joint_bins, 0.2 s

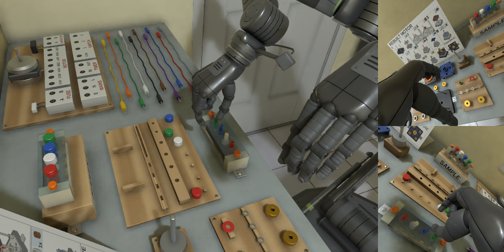R joints 130 58 -116 119 -113 67 -107, 519 -246 84, 2 0 -100, 99 -10 2, 17, tips 15 24 124, 15 69 125, 6 43 75, -10 40 66, -21 39 60. L joints 115 17 -70 93 -111 103 -110, 531 12 240, 0 0 -100, -100 0 0, 96, tips 15 12 123, 21 -106 124, 4 -106 125, -13 -107 122, -28 -104 102. Torso joints 176. Camera 825 158 517, -39 -63 -67, -86 51 2

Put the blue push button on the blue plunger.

122 147 126 113 129 108 91 45 128 128 128 128 128 128 128 128 128 128 128 128 128 128 128 128 128 128 128 128 128 128 255 128 128 128 128 128 128 128 128 128 128 128 128 128 128 128 128
